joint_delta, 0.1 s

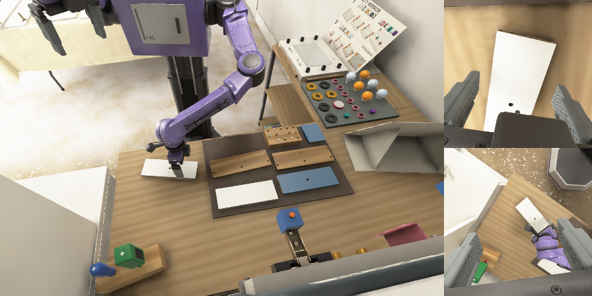R joints 157 -7 29 60 121 127 104, 493 -74 541, -1 -18 -98, -85 51 -8, 94. L joints 75 24 84 79 52 90 -59, 540 86 62, 0 0 -100, 100 2 0, 94. Torso joints 835. Base. Camera 953 288 799, -56 -5 -83, -6 100 -2

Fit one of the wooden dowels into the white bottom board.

R500499500500500500501500 L533584521610492555640500 B500500500
